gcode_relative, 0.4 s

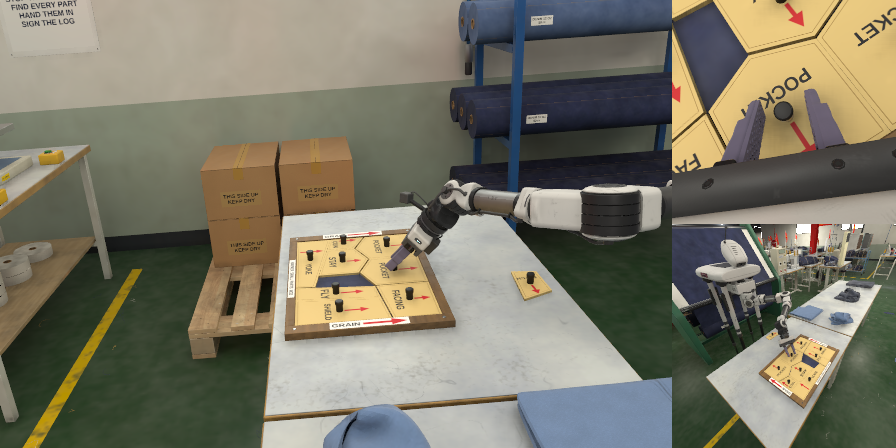R 877 -188 37, 62 -25 -74, -38 -92 0, 40. Base. Camera 1030 1120 647, -2 -93 -36, -100 4 -7

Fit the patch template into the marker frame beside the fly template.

G91 G1 X-54.1 Y21.7 Z34.9 A-0.2 B0.4 C-9.3 S39.7
